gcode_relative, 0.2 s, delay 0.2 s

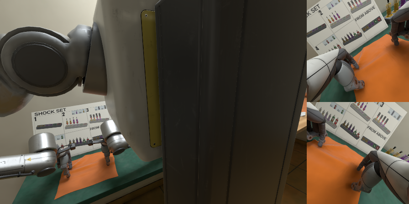R 443 152 23, -1 9 -100, 100 -4 -1, 27, tips 14 21 135, 17 81 135, 7 47 80, -11 44 71. L 453 322 24, -1 -9 -100, -100 4 1, 26, tips 14 -21 134, 17 -81 135, 7 -47 80, -11 -44 72. Base. Camera -235 195 482, 87 -43 -25, -46 -89 -6

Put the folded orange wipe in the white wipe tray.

T1 G91 G1 X-0.3 Y0.1 Z-4.3 A0.0 B0.0 C0.0 S26.7
T2 G91 G1 X0.0 Y0.5 Z-4.2 A0.0 B0.0 C0.0 S26.4
